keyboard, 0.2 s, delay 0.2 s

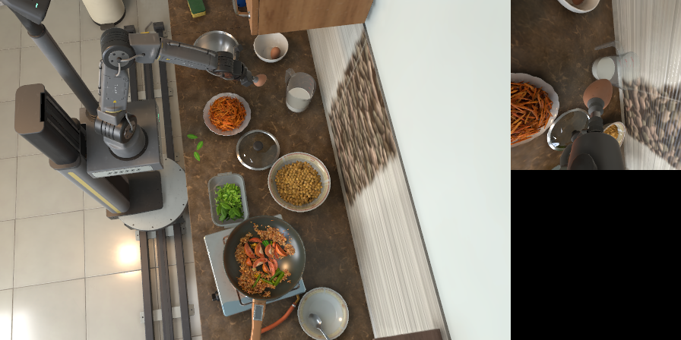R 25 1452 860, 59 79 17, 77 -61 17, 0. Base. Camera 1662, 1 95 32, 100 -2 0

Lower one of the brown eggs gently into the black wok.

> d5 r6 s47 i1 e5 l1
